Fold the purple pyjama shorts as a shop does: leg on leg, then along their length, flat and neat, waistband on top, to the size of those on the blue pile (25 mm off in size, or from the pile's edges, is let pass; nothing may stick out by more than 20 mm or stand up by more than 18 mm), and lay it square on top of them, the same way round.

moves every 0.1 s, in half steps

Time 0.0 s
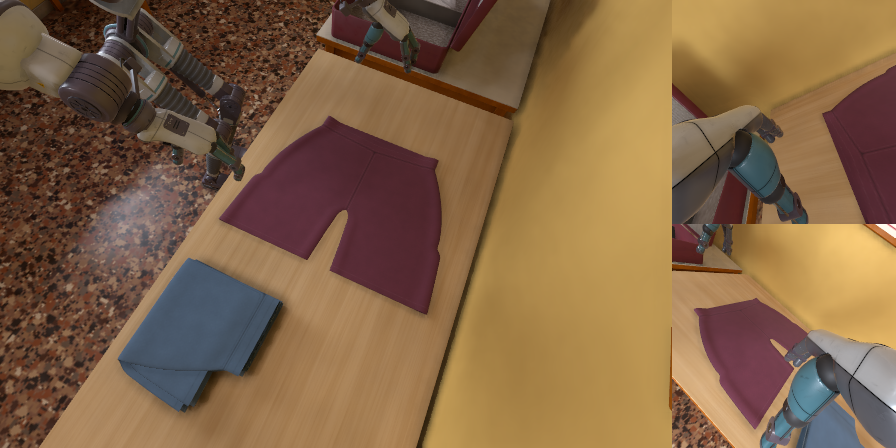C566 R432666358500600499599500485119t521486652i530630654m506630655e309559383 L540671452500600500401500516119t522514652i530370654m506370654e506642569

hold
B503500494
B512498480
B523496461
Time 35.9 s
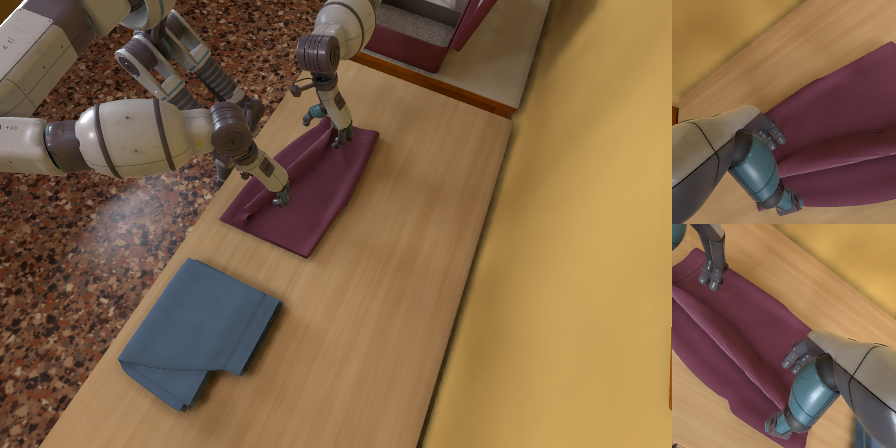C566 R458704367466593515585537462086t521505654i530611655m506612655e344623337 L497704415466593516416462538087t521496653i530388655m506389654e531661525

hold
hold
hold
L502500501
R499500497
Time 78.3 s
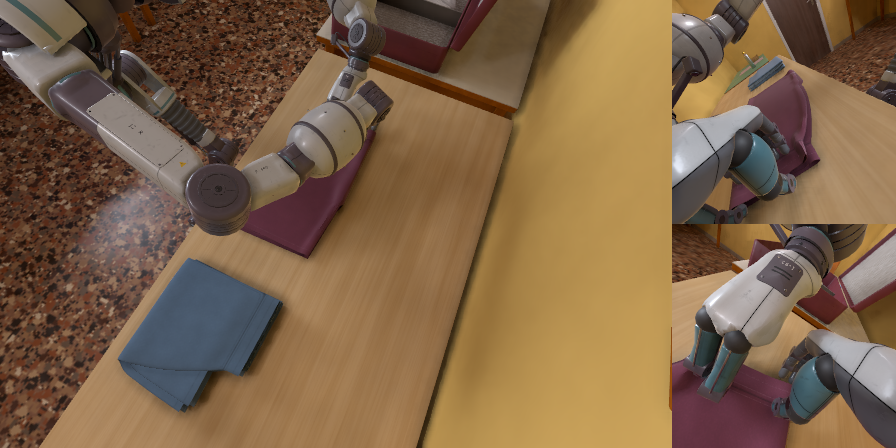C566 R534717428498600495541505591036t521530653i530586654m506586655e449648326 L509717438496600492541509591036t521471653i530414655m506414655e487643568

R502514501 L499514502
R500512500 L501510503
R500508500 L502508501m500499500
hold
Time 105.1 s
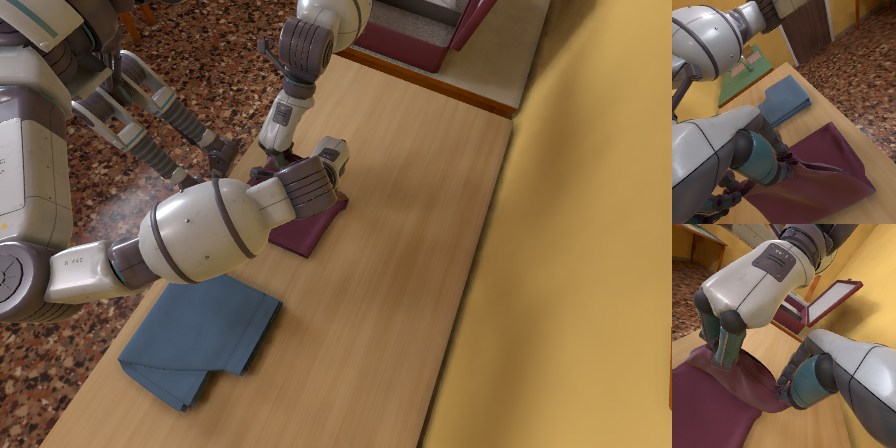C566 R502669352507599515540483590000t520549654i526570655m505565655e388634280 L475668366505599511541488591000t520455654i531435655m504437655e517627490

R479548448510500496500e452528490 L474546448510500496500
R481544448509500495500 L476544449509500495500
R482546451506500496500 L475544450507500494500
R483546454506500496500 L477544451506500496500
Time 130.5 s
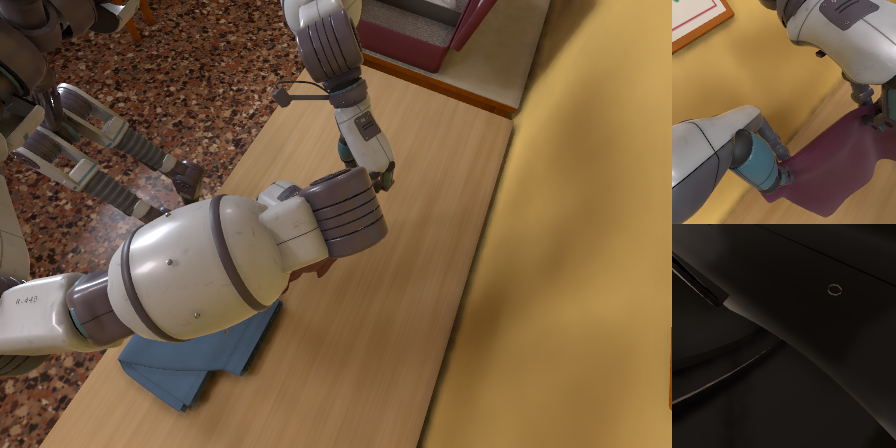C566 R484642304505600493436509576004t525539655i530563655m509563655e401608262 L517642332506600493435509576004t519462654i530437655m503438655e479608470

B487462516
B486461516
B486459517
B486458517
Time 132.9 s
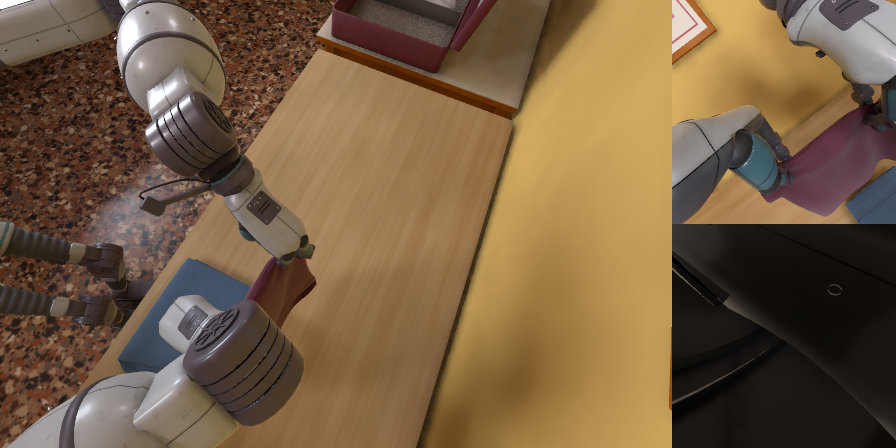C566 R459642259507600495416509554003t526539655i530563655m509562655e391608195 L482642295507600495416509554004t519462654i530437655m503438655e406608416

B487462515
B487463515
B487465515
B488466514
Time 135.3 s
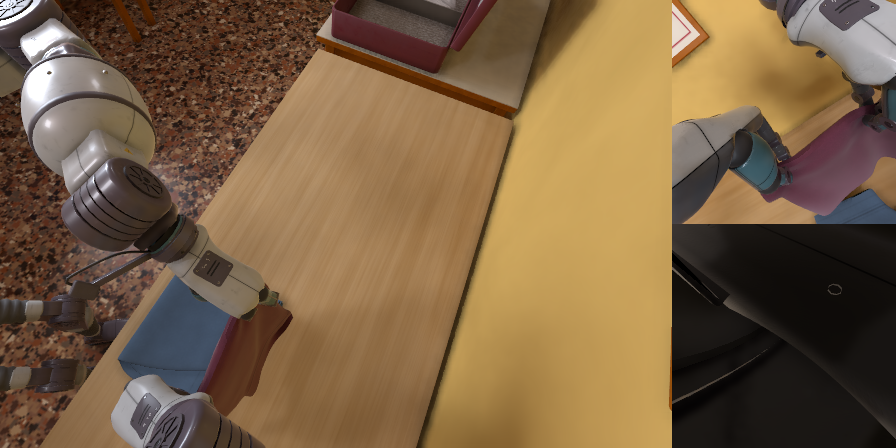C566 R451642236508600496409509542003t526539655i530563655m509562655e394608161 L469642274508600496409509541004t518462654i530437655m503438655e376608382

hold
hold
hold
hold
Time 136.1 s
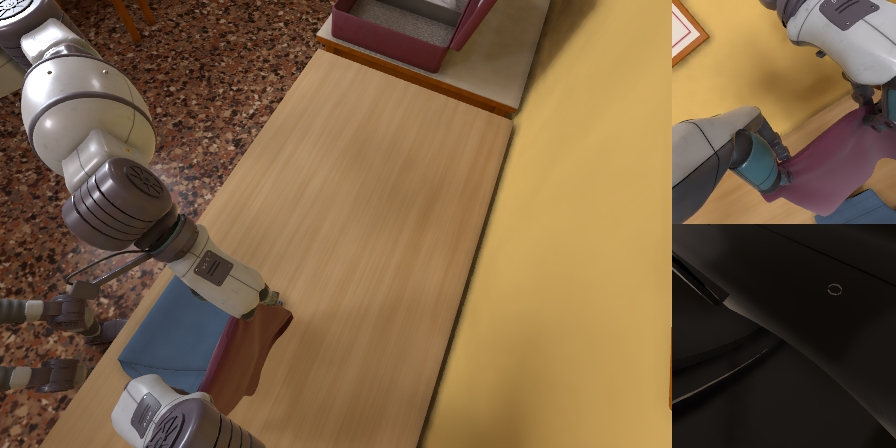C566 R451642235508600496409509542003t526539655i530563655m509562655e394608161 L469642274508600496409509541004t518462654i530437655m503438655e376608382

hold
hold
hold
hold
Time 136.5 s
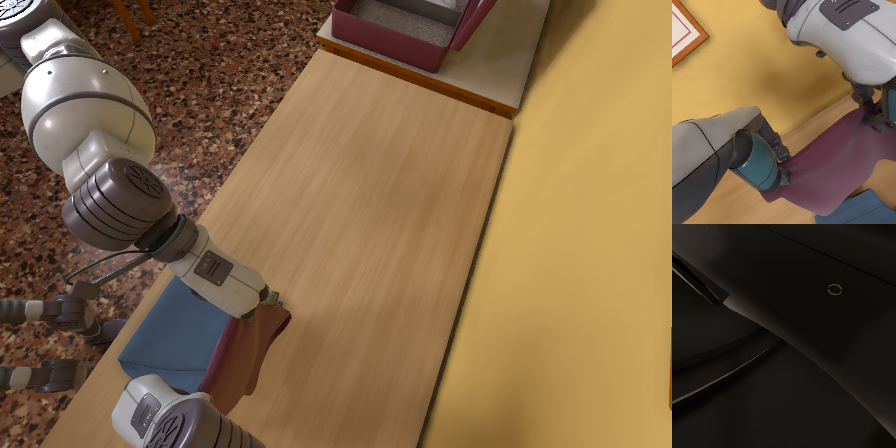C566 R451642235508600496409509542003t526539655i530563655m509562655e394608161 L469642274508600496409509541004t518462654i530437655m503438655e376608382

hold
hold
hold
hold
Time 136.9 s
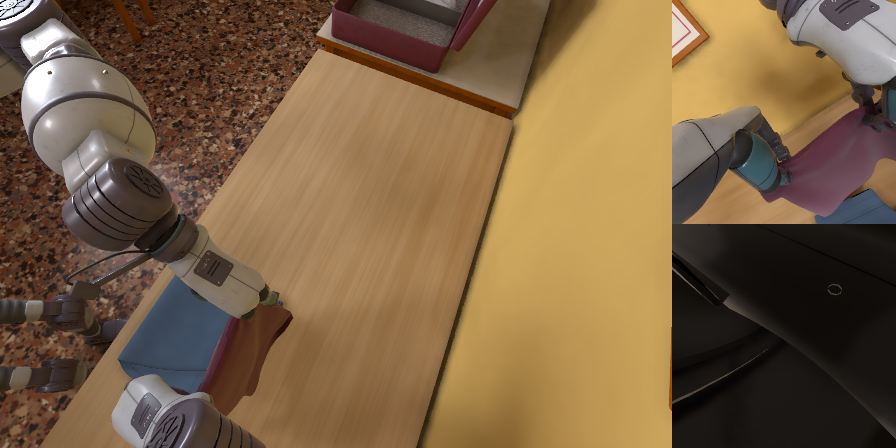C566 R451642235508600496409509542003t526539655i530563655m509562655e394608161 L469642274508600496409509541004t518462654i530437655m503438655e376608382

hold
hold
hold
R501502503 L499502502
R501506503 L500506504
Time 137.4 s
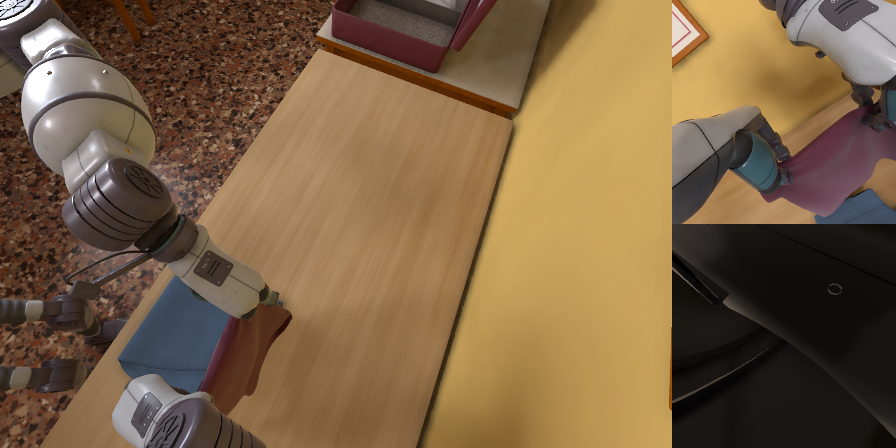C566 R452643236508600496409509542003t526539655i530563655m509562655e394608161 L469642274508600496409509541004t518462654i530437655m503438655e376608382

R502510505500498500500 L501512507
R504514506 L502516510500498500500
R505518509 L503520512
R504522510500498500500 L503522512
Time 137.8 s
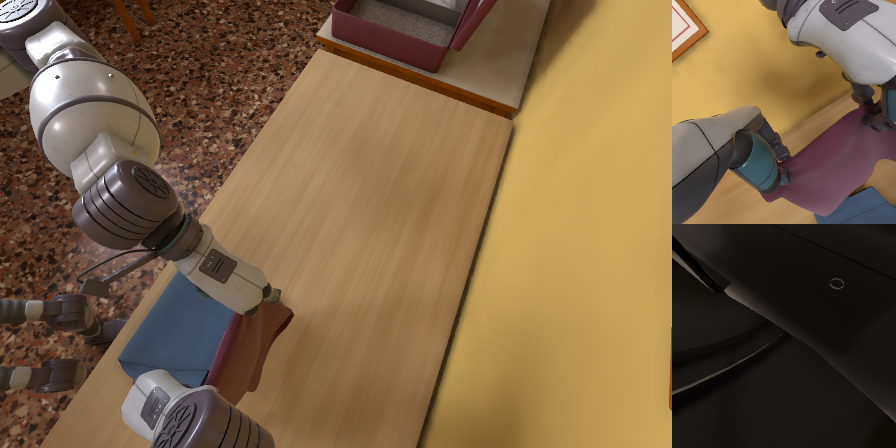C566 R452646237508600496409508541003t526539655i530563655m509562655e395610162 L470646276508600496409509540004t518462654i530437655m503438655e375609383

R504524510 L502524512501498498500
R503524508 L502524512
R502524505 L501526509
R500524504 L499526506
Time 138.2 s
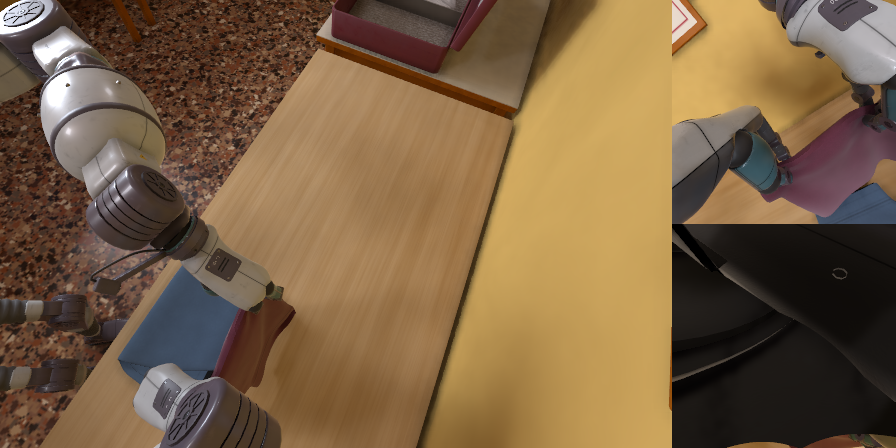C566 R453651239508600496409508540003t526539655i530563655m509562655e396612163 L470651278509600496409509540004t518462654i530437655m503438655e375612384

R498526506e499506497 L498528506e498508506
R496528505e496504494 L495530507
R491526505 L492526508
R489520506 L489520506
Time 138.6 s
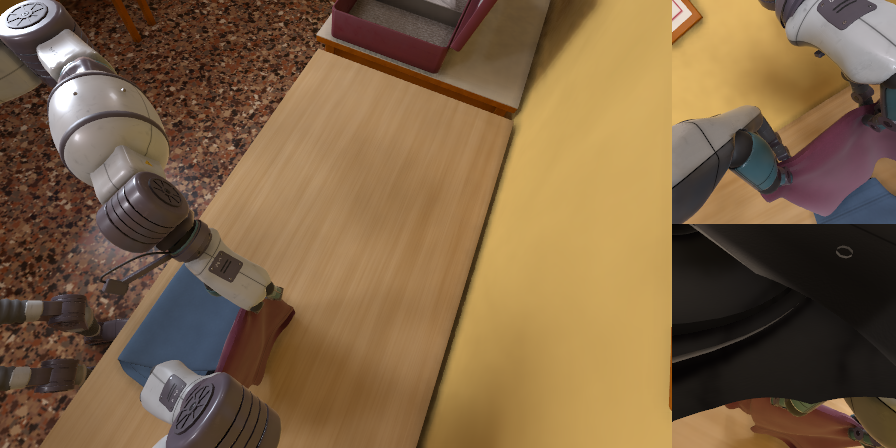C566 R452657240508600496409509540003t526539655i530563655m509562655e395614163 L469657279509600496409509540004t518462654i530437655m503438655e374614386

R484516506 L486516507
R482510506 L483512510
R477506508 L478508510
R476504510 L476506511
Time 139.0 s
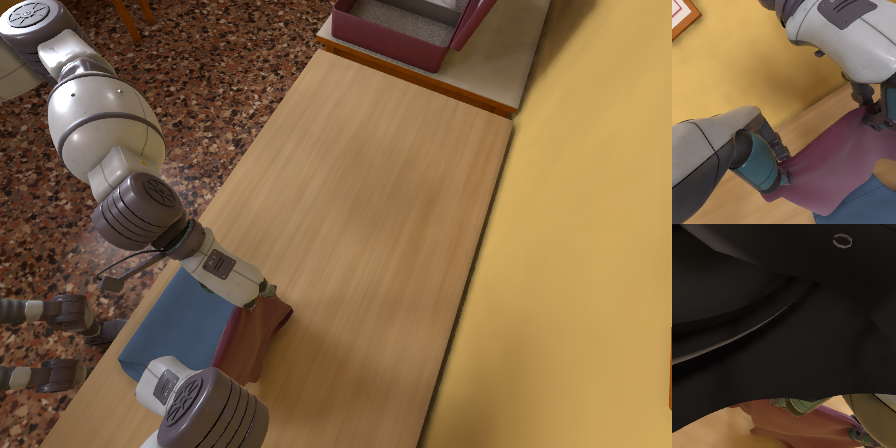C566 R448659242508600496409509540003t526539655i530563655m509562655e395616161 L465659281509600496409510540004t518462654i530437655m503438655e372616389

R476502510 L478502510
R480502507 L481502509
R484502506 L484500506
R488500503 L489500506
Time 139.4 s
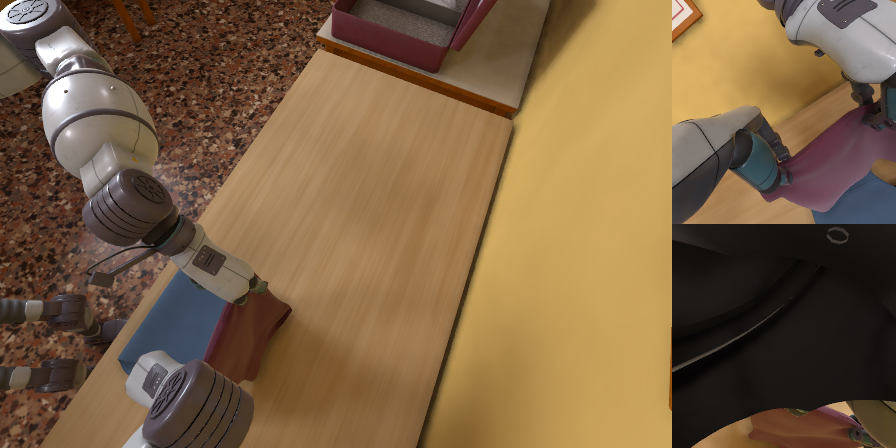C566 R445660244508600496409509540003t526539655i530563655m509562655e394616160 L462660283509600496409510540004t518462654i530437655m503438655e370617392

L494498504
hold
hold
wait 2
R496498500 L497496501
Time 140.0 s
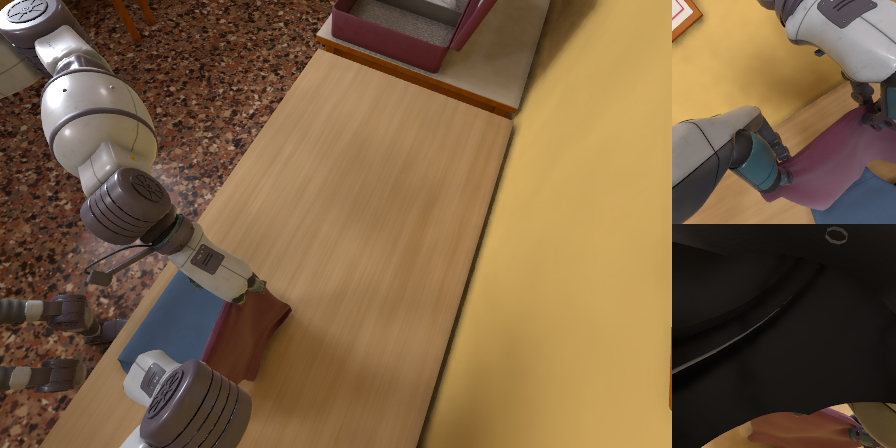C566 R444659244508600496409509540003t526539655i530563655m509562655e394616159 L461660283509600496409509540004t518462654i530437655m503438655e370617393

R493496501 L494496504501500503500
R490494502501500503500 L490494504
R487494505 L488494508
R482496507 L483494508
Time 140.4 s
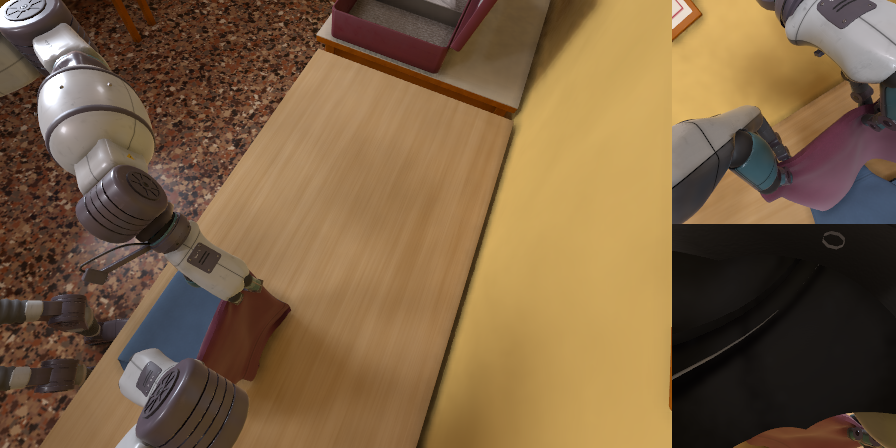C566 R442659244507600497409507540003t526539655i530563655m509562655e394617159 L459659283508600497409508540004t518462654i530437655m503438655e369616394

R479498508e495496491 L480496511501500503500
R477498508e495494491 L476498510e490492513
R480498507e496496494 L479500508
R482498506 L483498508
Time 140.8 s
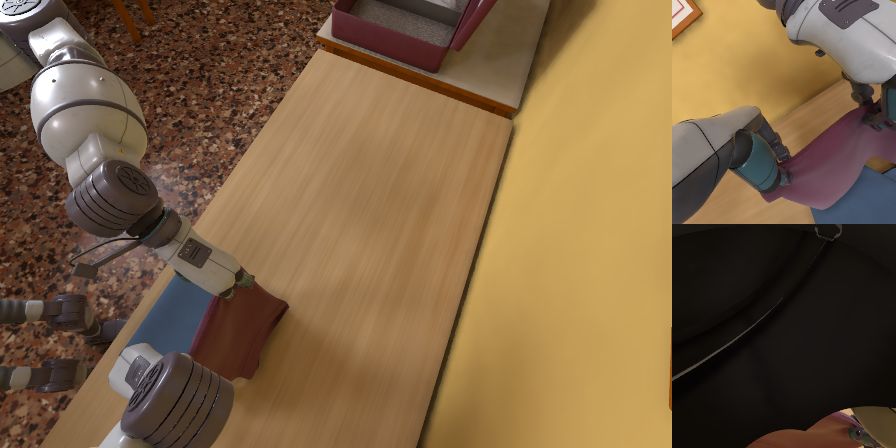C566 R438659246507600497409508540003t526539655i530563655m509562655e393616158 L455659285507600497409507540004t518462654i530437655m503438655e367615396

R484502506 L486500507
R490504504 L489504506
R492500503 L492502503
L495500502
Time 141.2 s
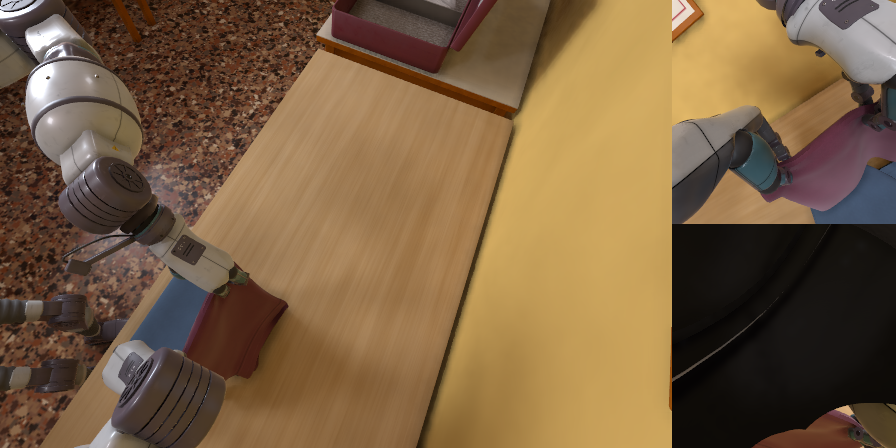C566 R436659247507600497409507540003t526539655i530563655m509562655e393616157 L453659286507600497409507540004t518462654i530437655m503438655e366615398

hold
hold
hold
hold
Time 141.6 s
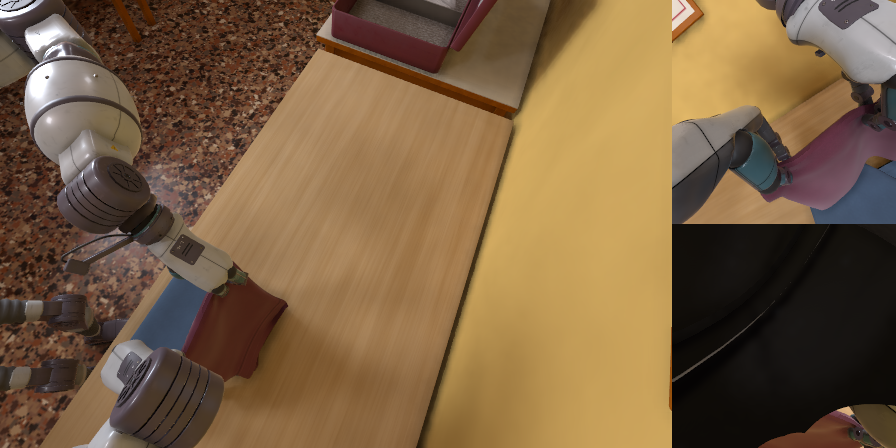C566 R436659247507600497409507540003t526539655i530563655m509562655e393616157 L452659287507600497409507540004t518462654i530437655m503438655e365615398

hold
hold
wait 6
R493500501 L495500502501500498500
R488502503 L490502504
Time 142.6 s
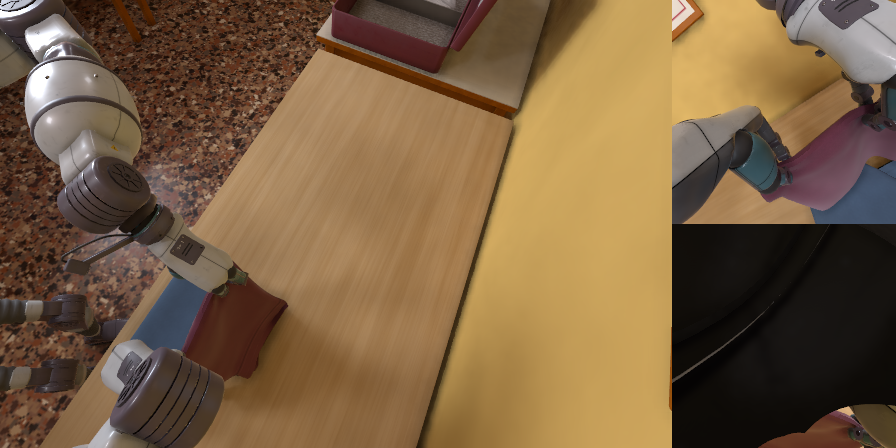C566 R435659248507600497409507540003t526539655i530563655m509562655e392616157 L452659287507600497409507540004t518462654i530437655m503438655e365615398

R482504507 L483506508499500497500
R479506508499500497500 L477508512
R471512512498500495500 L472512514497500497500
R469516513498500495500 L470514514498500495500
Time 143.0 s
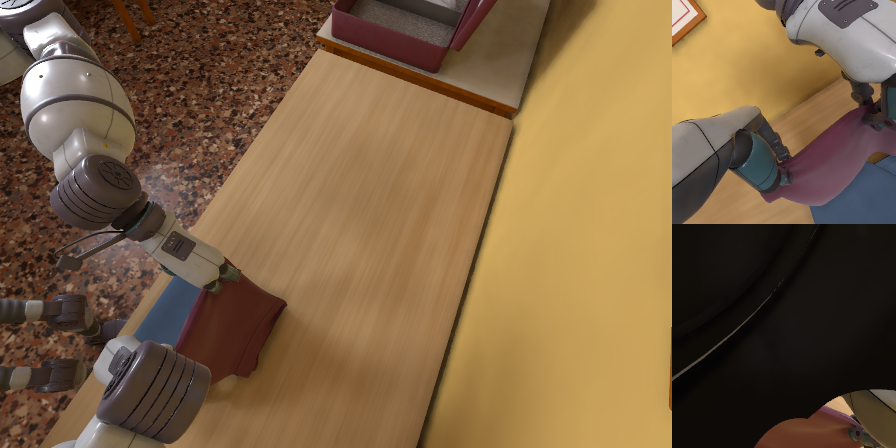C566 R431660249508600496409509540003t526539655i530563655m509562655e392617156 L448661288509600496409509540004t518462654i530437655m503438655e362617402

R469520511498500495500e495500491 L470520514
R472522510e495500491 L471522512500500496500
R475526509498500495500 L476528511498500495500
R476530510 L476532511498500495500e477516523
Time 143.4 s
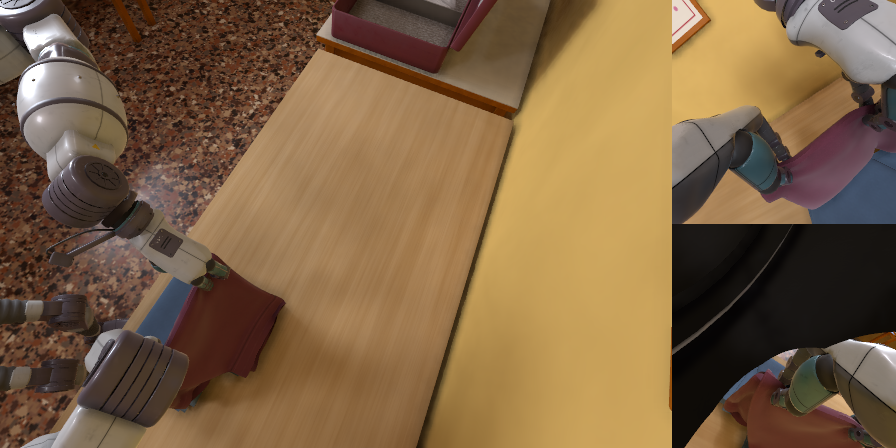C566 R426665252512599495409513540003t526539655i530563655m509562655e391618154 L443665291512599495409513540004t518462654i530437655m503438655e358621407

R476532510498500495500 L476534511498500495500
R476532510498500495500 L477532512498500495500
R475532509498500495500 L476532511498500495500
R476530510498500495500 L476530511498500495500
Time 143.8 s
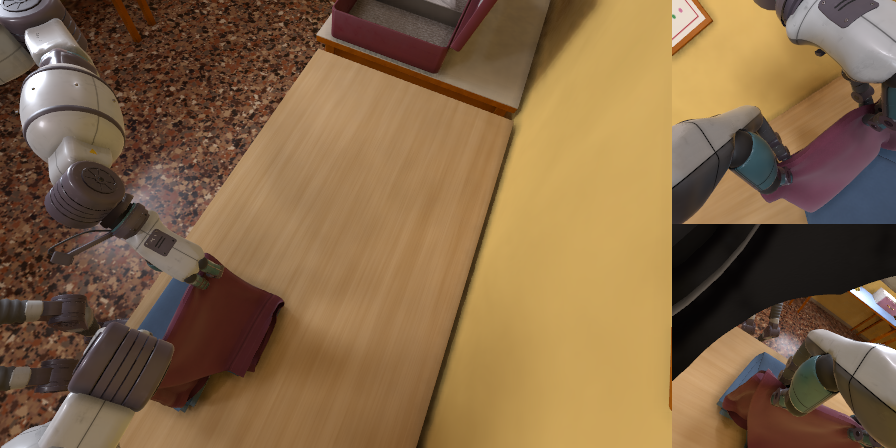C566 R421671254516599493410517539003t526539655i530563655m509562655e390620153 L438671293516598493410517539004t518462654i530437655m503438655e354625411

R476530510498500495500 L476530511498500495500
R475530509498500495500 L476532510498500495500
R477530508498500495500 L480530511498500495500
R479526508498500495500 L479528508498500495500
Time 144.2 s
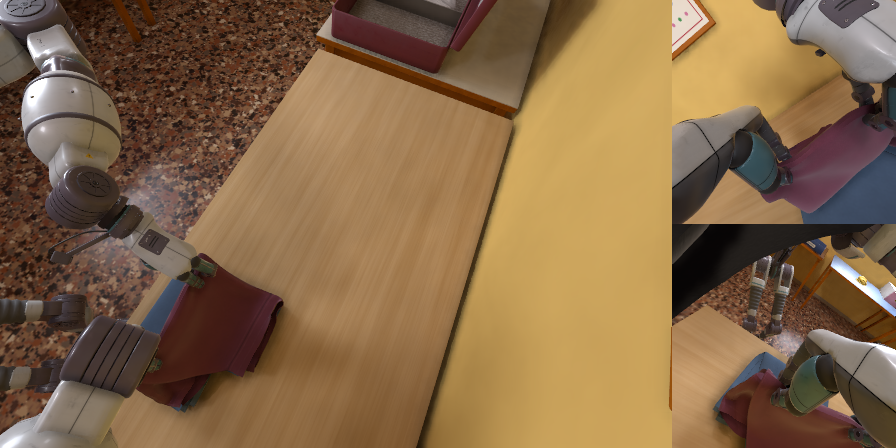C566 R417678255519598492410521539003t526539655i530563655m509562655e390622153 L434677295520598492410521539004t518462654i530437655m503438655e349630414

R482522507e500500500 L483524510498500495500e481512514
R484518506499500497500 L485520509e484510513
R490514504499500497500 L489514506499500497500e487508510
R493510501499500497500 L492510503
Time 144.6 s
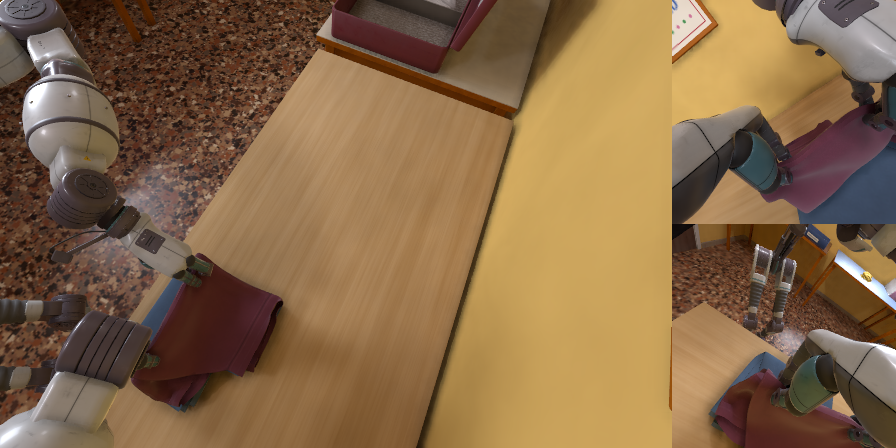C566 R414681257521597491411523539003t526539655i530563655m509562655e390622153 L431681296522597490411524539004t518461654i530437655m503438655e346633417

R496506500
L499502502
hold
hold
R498502499 L497504501
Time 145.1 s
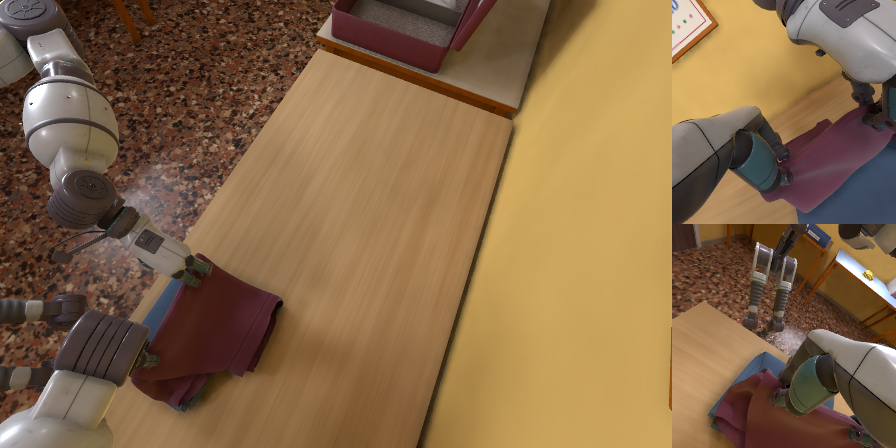C566 R413682257522597490411524539003t526539655i530563655m509562655e390623153 L430682296522597490411524539003t518461654i530437655m503438655e345633417

R496506500 L495508502
R490512502 L492514503
R488516503 L489516506
R485522505 L484522506
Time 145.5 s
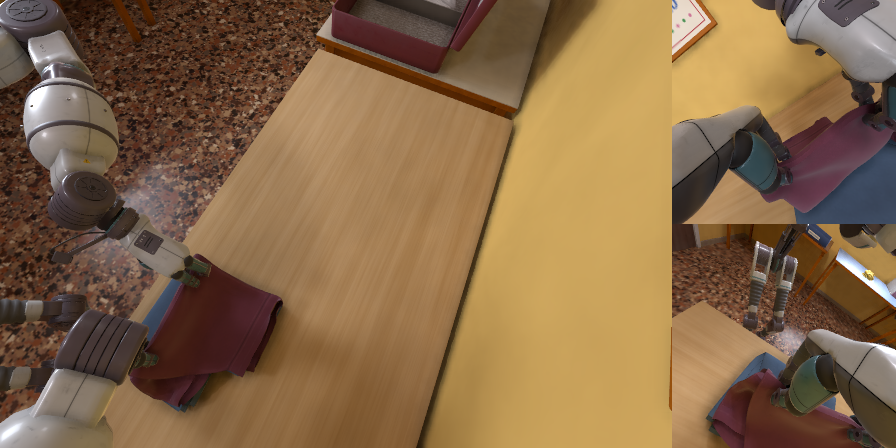C566 R412684258522597490411524539003t526539655i530563655m509562655e390624153 L429684297522597490411524539003t518461654i530437655m503438655e344635418

R482526506 L482526507
R480528507 L482528507
R480528507 L481528509
R480528507 L481528509
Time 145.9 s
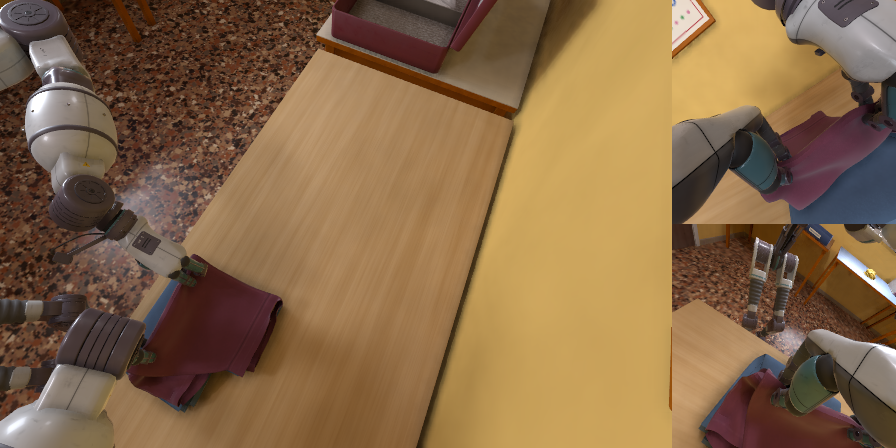C566 R408690259522597490411524539003t526539655i530563655m509562655e390626153 L425690298522597490411524539003t518461654i530437655m503438655e341638420

R478530506 L479530508
R478528506 L480530507e489506506
R480528507e500508500 L480528507e489506506
R482526506501500503500e501508503 L483524508501500503500e489506506
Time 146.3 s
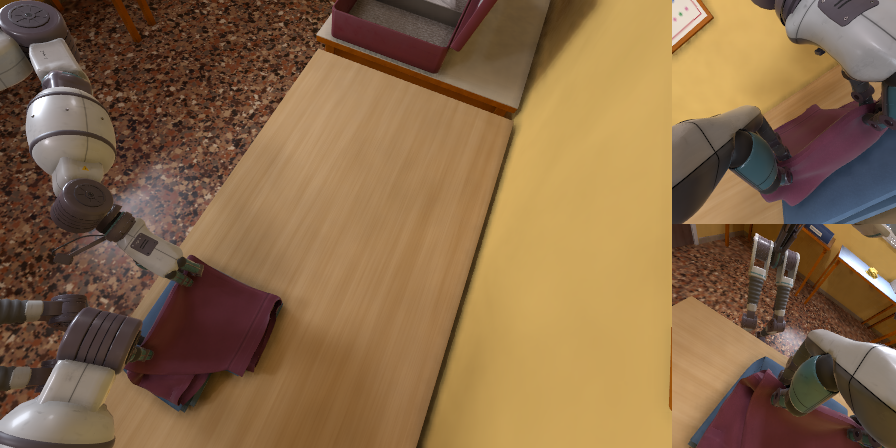C566 R404695260522597490411524539003t526539655i530563655m509562655e390629154 L421695299522597490411524539003t518461654i530437655m503438655e338640421

R482524506e500508500 L483524508
R485520505503500503500 L486520507503500503500
R487518505 L488520508
R492514503501500503500 L491512505501500503500
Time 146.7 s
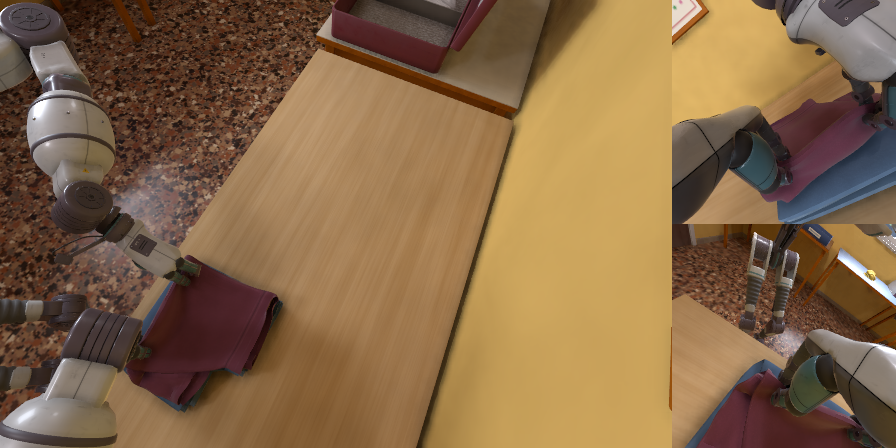C566 R401699262520598492411522539003t526539655i530563655m509562655e390631154 L418699301520597491411522539003t518461654i530437655m503438655e337642422

R493510501 L494510504
L497506503
R498502499
hold
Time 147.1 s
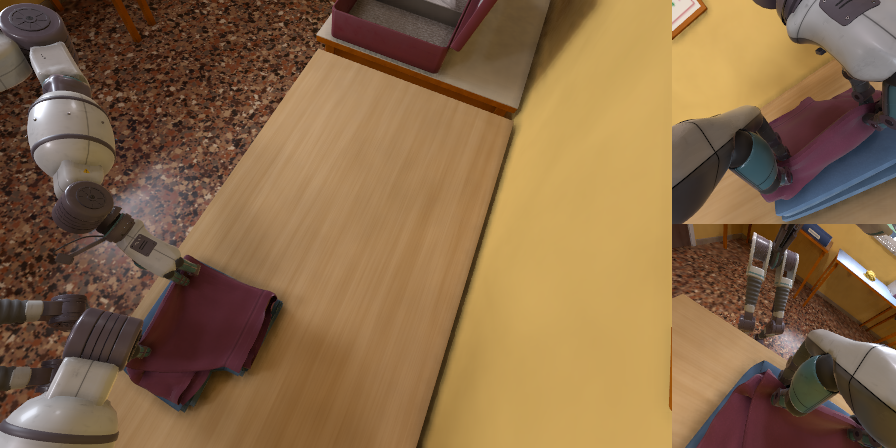C566 R400701262519598492410521539003t526539655i530563655m509562655e390632154 L417701301520598491410522539003t518461654i530437655m503438655e336643422

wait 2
R497502501 L499500502
R495502502 L497500503501500498500
R493502501499502497500 L494502504500500496500
R490500502498502495500 L492502503498502495500
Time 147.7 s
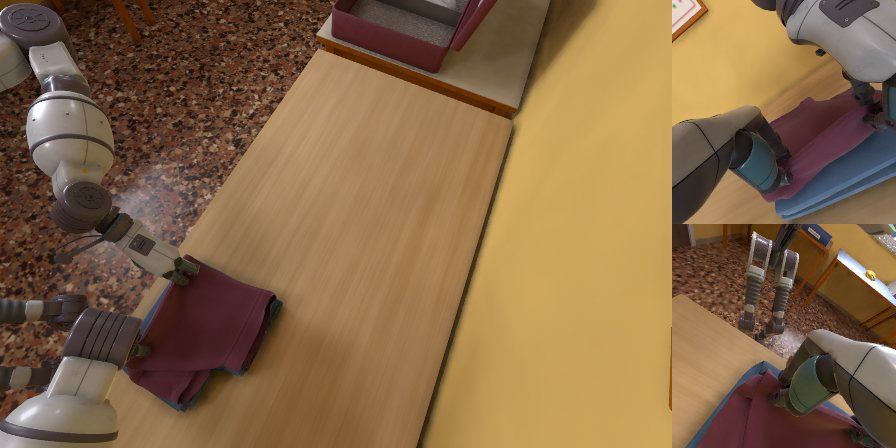C566 R399701262520598491411522539003t526539655i530563655m509562655e390632154 L417701301521597491411523539003t518461654i530437655m503438655e335643423

R487502505496502494500 L491502505498502495500
R486502507497502492500 L491502507499504493500
R486502507497504492500 L491504507497504492500
R487502505 L491504505
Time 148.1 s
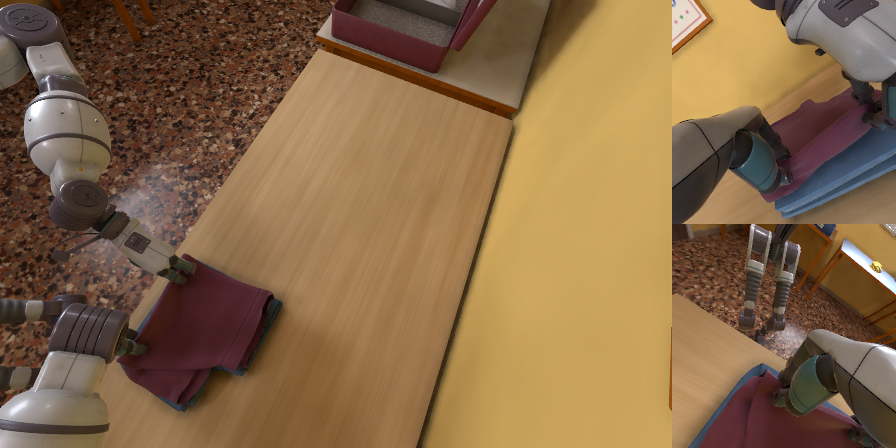C566 R397701263525596489413527541003t526539655i530563655m509562655e391631155 L415701302525596489413527541003t518461654i530437655m503438655e331645425

R488502503498502495500 L491504505498502495500
R490502502498502495500 L494504504498502495500
R492500503 L496504505
R495500502498500499500 L497502503499500497500
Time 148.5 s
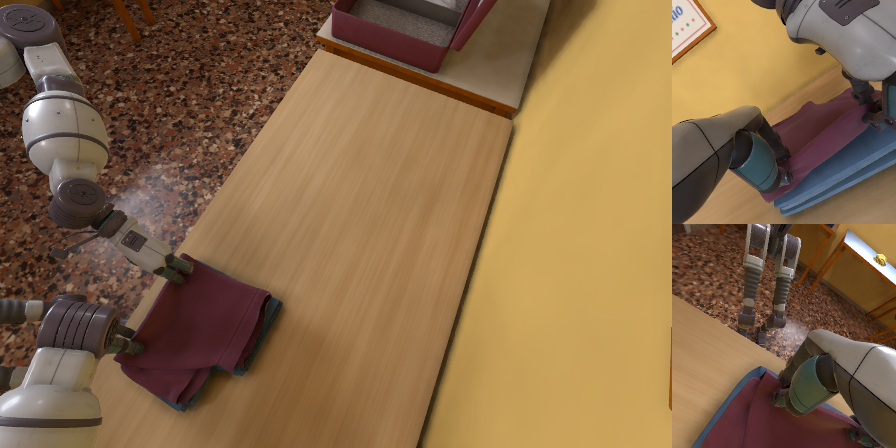C566 R395702264527595488414530541003t526538655i530563655m509562655e391631155 L413702303528595487414530541003t519461654i530437655m503438655e328646426

R497500501498500499500
hold
hold
hold
R498502499t500539484i498478489m498491494 Lt507462486i499522490m504510495
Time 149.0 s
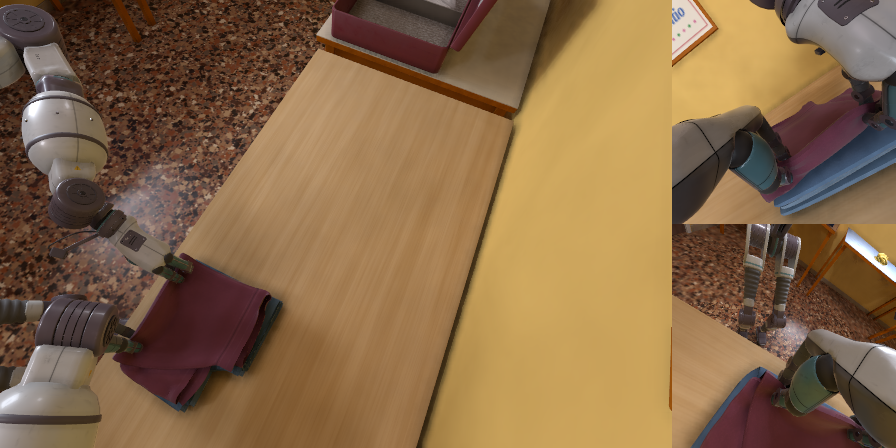C566 R395702264528595487414531541003t526538655i530563655m509562655e392631156 L413702303528595487414531541003t519461654i530437655m503438655e328646426

R498504499499500497500t497517494i499501499m498507499 L499504502498500499500t504484494i500499499m502495498
R498504499t495491499i500522500m498523500 Lt503509500i500479501m500474502
R497502501499500497500t496481499i499528499m499529501 L499504502499500497500t502519500i500473500m501471499
R497502501499500497500t497477499i500527498m499523499 L497504501t502522500i500474499m502474499
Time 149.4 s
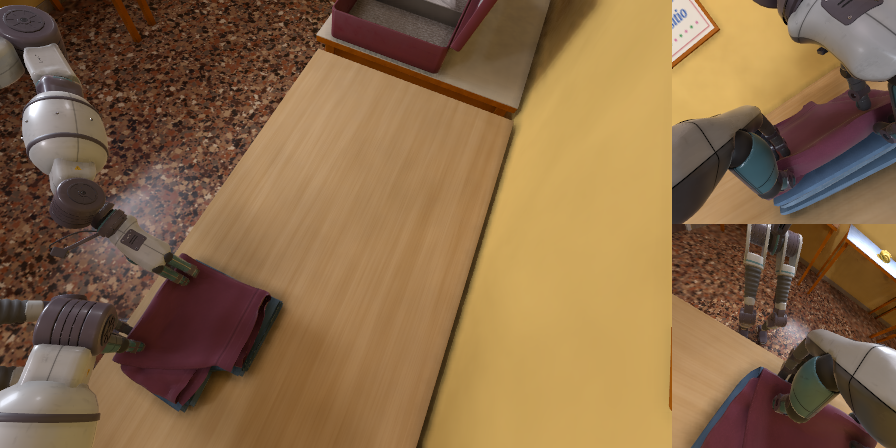C566 R395702264529595486415532541037t522529653i530586655m506586655e392631156 L413702303529595486415532541037t521472654i530415656m505412655e327647427

Rt499486500i500516499m499514500 L498504499499500497500i500483498m502488498
R500502500499500497500t500496500i500505500m500505500 L498502499t500504500i500494499m500496500
Rt500501500i500499500 L500500500499500497500t500499500
R497500501498500499500 L497500501
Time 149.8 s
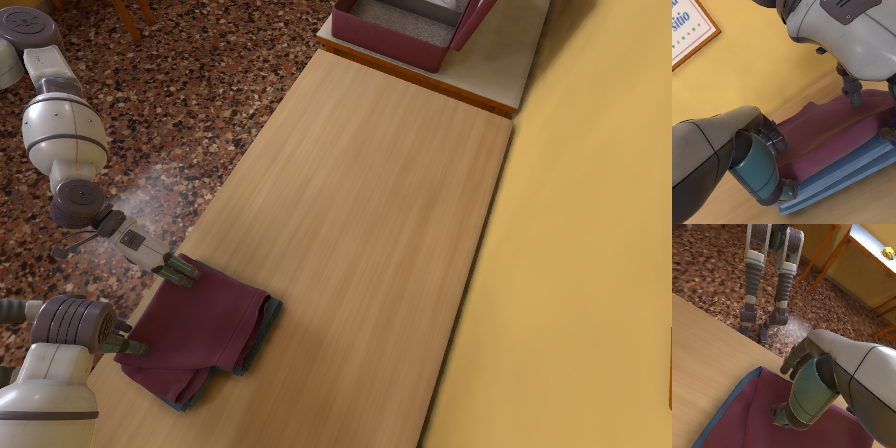C566 R395703264531594486415534541053t521521653i530595654m506595655e392631156 L413702303531594486415534540054t522479653i530405654m506405654e326648427

Ri500499500 Lm500501500
R497500501 L497500501
R497498501 L497498501499500502500
R497498501501500503500 L497498501501500503500
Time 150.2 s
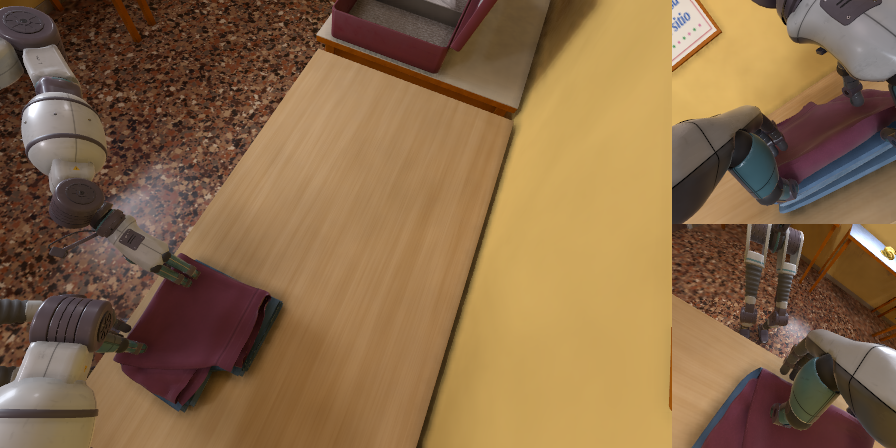C566 R394702265530594485415534540053t521522653i530594654m506595655e392631157 L412702303530594485415534540053t522479653i530405654m506406654e325648427

R497496501
R500498500503500503500 L498498499503502503500
R500496500503500503500 L498494499502502505500
L500494500
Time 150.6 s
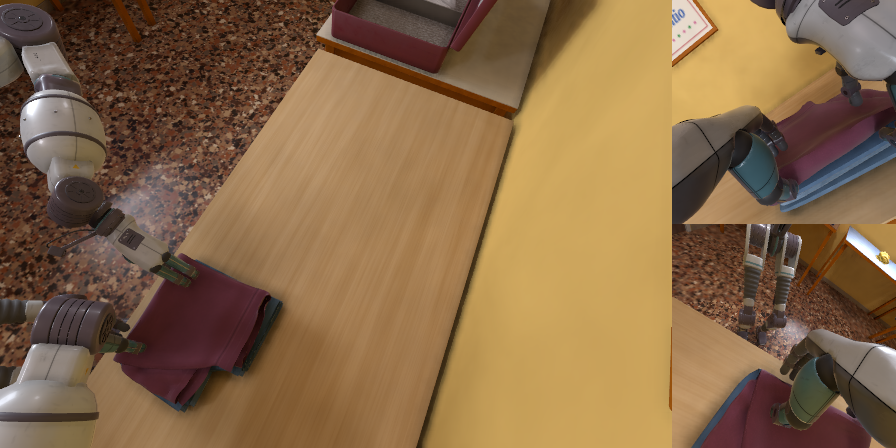C566 R394702265528595487414531541053t521522653i530594654m506595655e392631156 L412701303528595487415531542053t522479653i530405654m506406654e326646427

hold
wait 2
R497492501501500503500e500490500 L499492502e502486501
R497482501 L497484501501498503500e506480501
R500472500502500505500 L498472499502498505500
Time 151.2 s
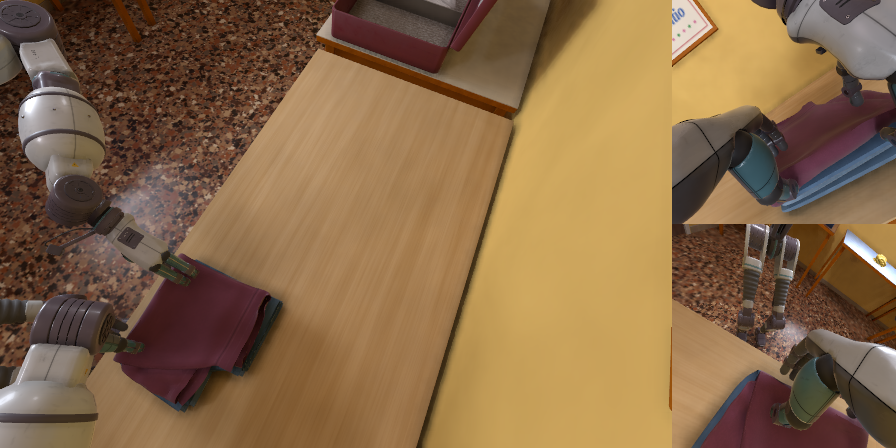C566 R393700265527595487414530541052t521522653i530594654m506595655e392630156 L412700304527595487414530541053t522479653i530405654m506406654e327644427

R500466500503500508500 L499468497503500508500
R507452499503500508500 L505454498503500508500
R513446499504500506500 L510446498503500508500
R523450497502500505500 L518448494504500506500
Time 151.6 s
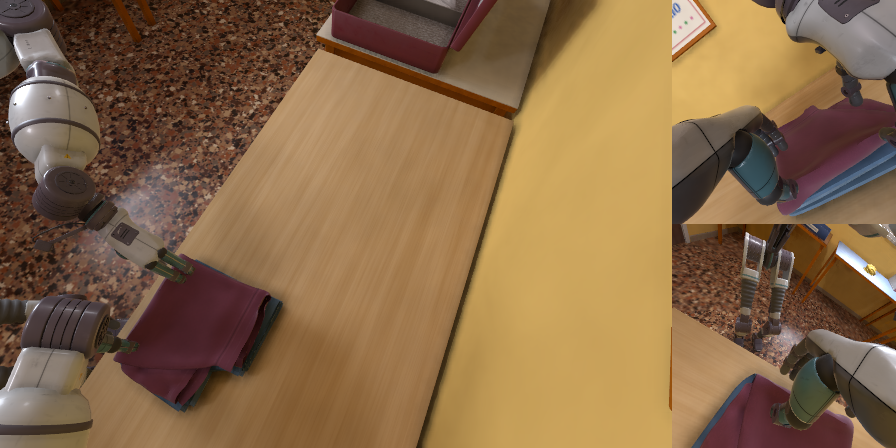C566 R394691265523597490413525542052t521522653i530594654m506595655e391627155 L412692303522597489413525542053t522479653i530405654m506406654e330638427

R530462495502500505500e500480500 L527458492
R539476495 L537474490501500503500
R549486492 L544484488e535480480
R557492489 L550490484e538488477
